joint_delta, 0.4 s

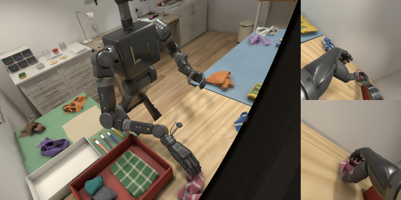R joints 17 24 -28 87 -25 -37 58, 590 -233 838, 55 -6 -83, 83 -8 55, 66, tips 15 6 125, 21 87 125, 4 88 125, -13 88 122, -28 90 109. L joints -23 38 -18 133 142 12 -28, 354 118 1011, 45 -89 0, -89 -45 0, 45, tips 15 -17 124, 21 -77 126, 4 -77 126, -12 -77 122, -27 -79 109. Torso joints 356. Base. Camera 845 -559 1619, -63 44 -64, 67 72 -17

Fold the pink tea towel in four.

R498498501497496503502479t501514499i500492500m500494500r500493500l501493500 L504499497498500501500499t500500500i500500500m500500500r500500500l500500500 B500500500
